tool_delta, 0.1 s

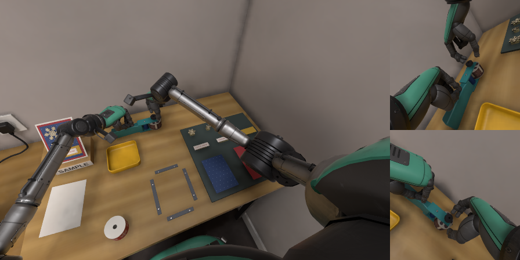R -146 478 489, -1 100 1, -50 -1 87, 38, tips 15 21 124, 25 75 126, 7 72 126, -10 40 66, -21 40 59. L -254 506 454, 13 93 34, -36 37 -86, 0, tips 16 -43 117, 25 -51 126, 4 -41 120, -10 -42 60, -22 -40 55. Base. Camera 558, 2 76 65, 100 -3 0

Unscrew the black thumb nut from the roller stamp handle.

R507513503501500523499t500500500i499498499m500501500r500500500l500500500 L501512523496501500500t496504502i499503499m496489508l501500499 B500500500
